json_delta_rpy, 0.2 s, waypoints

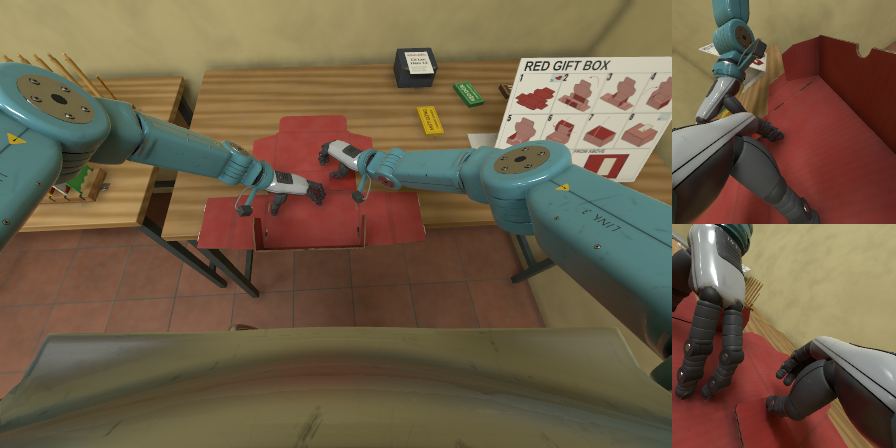R 598 12 35, 26 36 -90, 68 59 43, 28, tips 16 26 124, 21 69 126, 4 69 125. L 489 95 13, 1 -2 -100, -28 96 -2, 96, tips 15 16 121, 21 -105 124, 4 -114 123. Base. Head -1 62. Camera 107 -1 634, 47 0 -88, -1 -100 0

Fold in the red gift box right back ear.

{"right": {"position": {"x": -3.8, "y": -6.0, "z": 3.7}, "rotation": {"roll": -6.2, "pitch": -3.1, "yaw": 6.7}, "grip": 0.20, "thumb": {"thumb_x": -1.0, "thumb_y": 3.0, "thumb_z": 0.0}, "index": {"index_x": 0.0, "index_y": -5.7, "index_z": 0.0}, "middle": {"middle_x": 0.0, "middle_y": -4.9, "middle_z": 0.0}}, "left": {"position": {"x": -4.4, "y": 5.2, "z": -13.8}, "rotation": {"roll": 1.5, "pitch": 1.0, "yaw": -0.1}, "grip": 0.99, "thumb": {"thumb_x": 2.0, "thumb_y": -13.0, "thumb_z": 4.0}, "index": {"index_x": 0.8, "index_y": -1.0, "index_z": -1.0}, "middle": {"middle_x": 1.0, "middle_y": 27.0, "middle_z": 4.0}}, "head": {"pan": 0.1, "tilt": -0.1}}
